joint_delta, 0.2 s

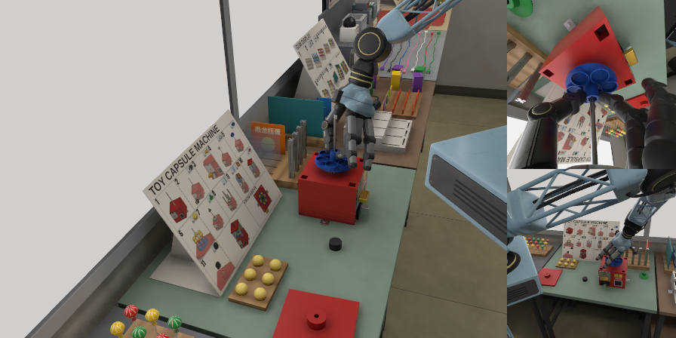R joints 38 67 56 113 -48 36 -149, 619 156 179, -12 41 -90, -98 -19 5, 17, tips 0 -20 174, 30 95 176, 0 21 177, -30 103 173. Torso joints 696. Camera -342 672 785, 82 -24 -52, -32 -94 -7

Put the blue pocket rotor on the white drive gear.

R497503495499497497501485t500523489i500500500m500464481r500505496
